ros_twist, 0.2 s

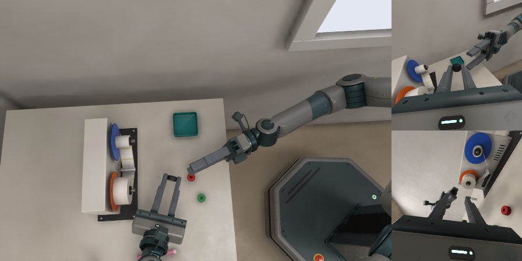R 521 398 157, 27 95 14, 9 12 -99, 52. L 535 468 179, 52 -72 -45, -83 -55 -7, 27. Camera 394 497 1096, 21 -19 -96, -69 -73 -1

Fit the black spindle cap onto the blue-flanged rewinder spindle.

right_twist: {linear: {x: -0.138, y: -0.160, z: -0.109}, angular: {x: 0.01, y: -0.02, z: -0.02}}
right_gripper: {position: 0.052}
left_twist: {linear: {x: 0.050, y: -0.022, z: -0.017}, angular: {x: -0.39, y: -0.01, z: 0.52}}
left_gripper: {position: 0.000}
